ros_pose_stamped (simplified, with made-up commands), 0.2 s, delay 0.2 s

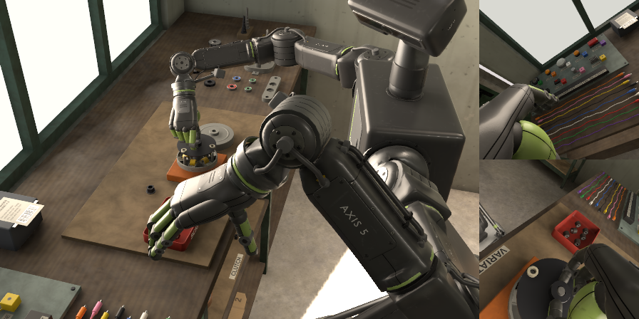R 485 -276 102, -16 -1 -99, -5 100 0, 13, tips 17 27 107, 17 65 108, 6 45 63, -10 42 56, -22 42 51. L 327 440 457, 0 0 -100, -100 0 0, 96, tips 15 12 123, 21 -106 124, 4 -106 125, -13 -107 122, -28 -104 102. Base. Camera 227 951 976, 9 -80 -59, -99 -12 1
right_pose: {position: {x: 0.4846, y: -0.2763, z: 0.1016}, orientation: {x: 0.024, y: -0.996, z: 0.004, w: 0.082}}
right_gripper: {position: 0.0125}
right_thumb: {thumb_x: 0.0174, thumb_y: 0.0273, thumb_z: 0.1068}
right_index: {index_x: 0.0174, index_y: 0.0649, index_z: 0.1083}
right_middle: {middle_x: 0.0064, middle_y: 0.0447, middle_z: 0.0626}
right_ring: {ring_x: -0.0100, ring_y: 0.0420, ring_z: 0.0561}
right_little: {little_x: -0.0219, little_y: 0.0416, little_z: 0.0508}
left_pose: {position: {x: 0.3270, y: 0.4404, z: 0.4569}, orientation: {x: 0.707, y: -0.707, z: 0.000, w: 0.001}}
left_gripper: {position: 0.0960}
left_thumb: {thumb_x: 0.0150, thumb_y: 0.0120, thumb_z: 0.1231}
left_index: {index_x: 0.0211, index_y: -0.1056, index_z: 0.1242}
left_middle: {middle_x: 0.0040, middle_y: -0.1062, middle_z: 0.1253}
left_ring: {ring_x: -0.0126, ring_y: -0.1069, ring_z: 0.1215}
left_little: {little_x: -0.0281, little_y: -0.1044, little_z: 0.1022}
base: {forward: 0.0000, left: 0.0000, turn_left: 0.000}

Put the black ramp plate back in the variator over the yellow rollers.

right_pose: {position: {x: 0.4846, y: -0.2761, z: 0.0907}, orientation: {x: 0.024, y: -0.996, z: 0.004, w: 0.081}}
right_gripper: {position: 0.0000}
right_thumb: {thumb_x: 0.0174, thumb_y: 0.0362, thumb_z: 0.1027}
right_index: {index_x: 0.0195, index_y: 0.0529, index_z: 0.1023}
right_middle: {middle_x: 0.0065, middle_y: 0.0445, middle_z: 0.0632}
right_ring: {ring_x: -0.0100, ring_y: 0.0419, ring_z: 0.0562}
right_little: {little_x: -0.0215, little_y: 0.0416, little_z: 0.0506}
left_pose: {position: {x: 0.3269, y: 0.4404, z: 0.4569}, orientation: {x: 0.707, y: -0.707, z: 0.000, w: 0.001}}
base: {forward: -0.0001, left: -0.0002, turn_left: 0.000}
